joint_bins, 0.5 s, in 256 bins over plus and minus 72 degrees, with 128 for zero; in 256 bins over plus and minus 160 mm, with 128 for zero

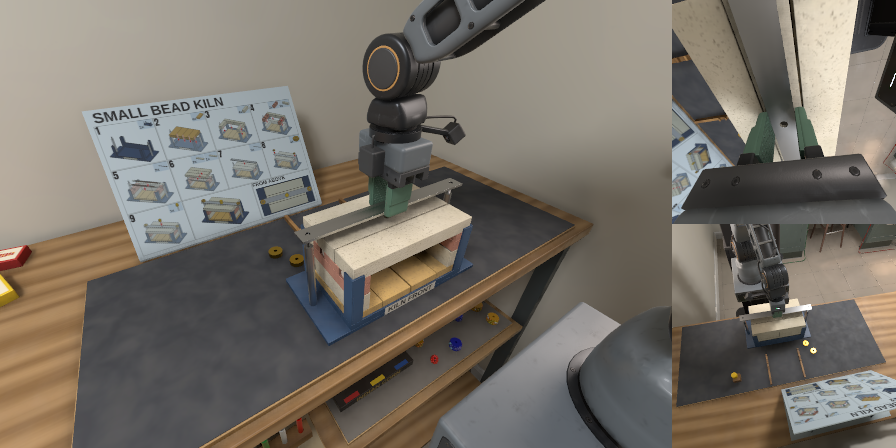R joints -12 7 120 0 54 102, 416 78 169, -1 0 -100, -100 1 1, 28. Torso joints 518. Base. Camera 109 361 410, 70 -43 -57, -53 -85 -1

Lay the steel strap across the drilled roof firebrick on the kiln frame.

128 129 130 128 124 128 35 128 128 128 128
